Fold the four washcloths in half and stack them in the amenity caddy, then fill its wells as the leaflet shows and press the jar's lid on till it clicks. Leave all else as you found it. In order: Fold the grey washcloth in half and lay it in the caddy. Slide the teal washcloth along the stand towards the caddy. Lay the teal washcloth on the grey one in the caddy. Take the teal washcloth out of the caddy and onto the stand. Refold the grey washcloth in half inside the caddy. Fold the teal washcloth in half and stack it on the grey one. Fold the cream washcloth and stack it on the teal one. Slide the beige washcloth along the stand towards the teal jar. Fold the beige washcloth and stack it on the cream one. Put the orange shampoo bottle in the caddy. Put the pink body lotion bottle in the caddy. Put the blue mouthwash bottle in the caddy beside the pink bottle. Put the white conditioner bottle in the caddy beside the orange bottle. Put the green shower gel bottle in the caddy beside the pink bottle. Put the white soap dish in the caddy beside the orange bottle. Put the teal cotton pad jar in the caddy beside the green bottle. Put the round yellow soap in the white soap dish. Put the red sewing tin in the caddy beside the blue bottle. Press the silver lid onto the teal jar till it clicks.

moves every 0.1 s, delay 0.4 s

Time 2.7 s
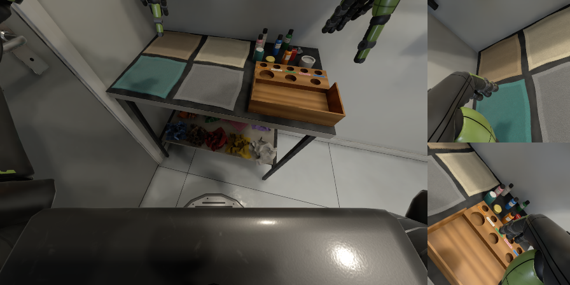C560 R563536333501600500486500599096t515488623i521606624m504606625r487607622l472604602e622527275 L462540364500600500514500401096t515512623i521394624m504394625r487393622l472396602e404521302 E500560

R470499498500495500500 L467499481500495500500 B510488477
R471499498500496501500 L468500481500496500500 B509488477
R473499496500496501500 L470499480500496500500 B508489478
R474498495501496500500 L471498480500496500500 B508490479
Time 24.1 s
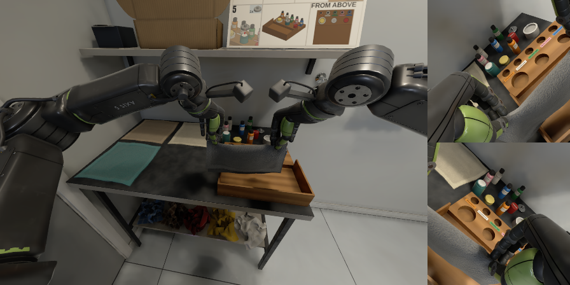C535 R546558329496600499493501600001t515541623i519558625m504557625r488552622l472554609e615533271 L504559335504600498466500406000t516457622i520441625m504443624r488448621l472446609e419532310 E508535

R514506492 L514505492
R506512494 L506511494499500500500
R502518496 L502519496
R501522497 L501524498m500507497
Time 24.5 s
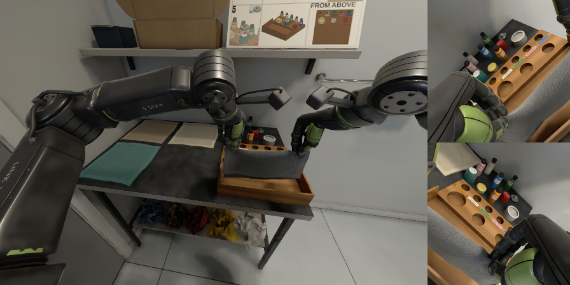C535 R559560324495600499493501600001t515541623i519558625m504557625r488552622l472554609e623537261 L516561331504600498466500406000t516457622i520441625m505443624r488448621l472446609e430529313 E508535

R501524498 L501524498
R500520498 L499520498
R499514498 L499514498
R499507499 L499507499
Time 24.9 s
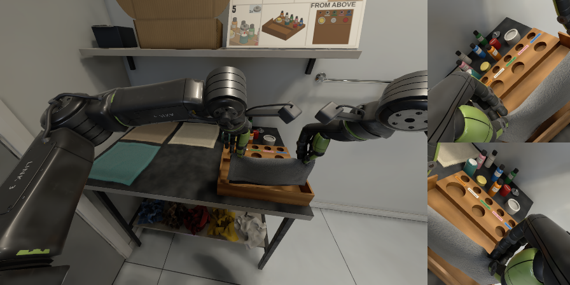C535 R561567323496600498493501600001t515541623i519558625m504557625r488552622l472554609e625541257 L519568329504600497466499406000t516457623i520441625m504443624r488448621l472446609e432533314 E508535

hold
hold
hold
hold
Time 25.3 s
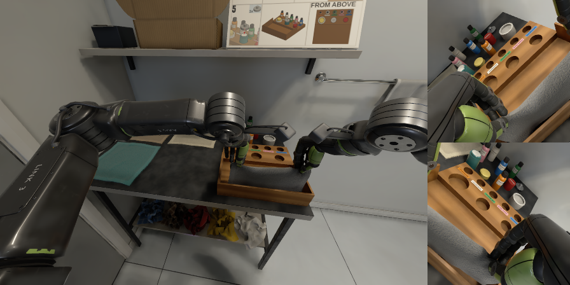C535 R561574322496600498493501600001t515541623i519558625m504557625r488552622l472554609e626544256 L519575329504600497466499406000t516457623i520442625m504443624r488448621l472446609e432536315 E508535

hold
R498499500 L497499500
R497499500
hold
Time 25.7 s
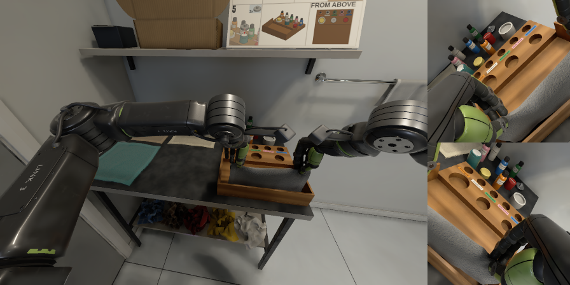C535 R561574322496600498493501600001t515541623i519558625m504557625r488552622l472554609e626544256 L519575329504600497466499406000t516457623i520442625m504443624r488448621l472446609e432536315 E508535

hold
hold
hold
hold
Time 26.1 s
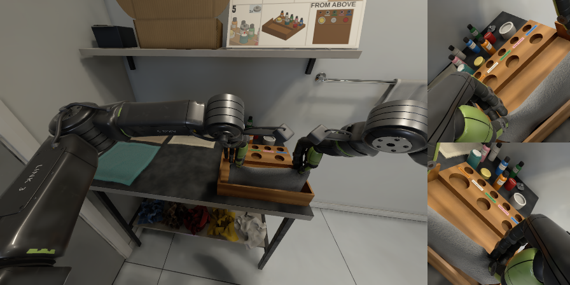C535 R561574323496600498493501600001t515541623i519558625m504557625r488552622l472554609e626544256 L518575329504600497466499406000t516457623i520442625m504443624r488448621l472446609e431536315 E508535

hold
R499502500 L499502501
R500506502 L499506503
R500509506 L499509506
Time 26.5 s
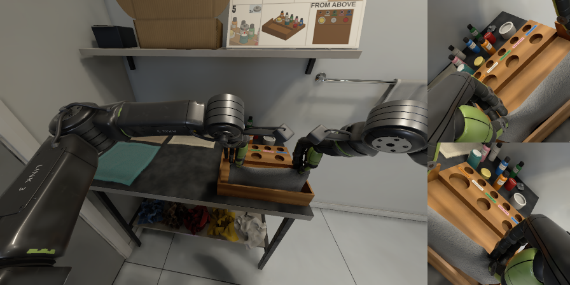C535 R561574323496600498493501600001t515541623i519558625m504557625r488552622l472554609e626544256 L518575329504600497466499406000t516457623i520442625m504443624r488448621l472446609e431536315 E508535

R501509509 L500509508
R501508511 L501509511
R501507512 L501507512
R501507513 L501507513
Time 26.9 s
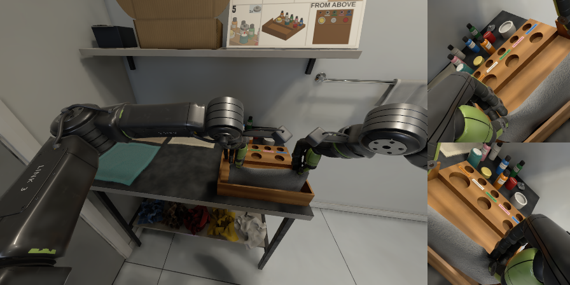C535 R561577324495600498493501600001t515541623i519558625m504557625r488552622l472554609e626545257 L518578331504600497466499406000t516457623i520442625m504443624r488448621l472446609e431538315 E508535

R501508513e498500505 L501507513
R501508512 L501508513
R501507512 L501508512
R501508512 L501508511
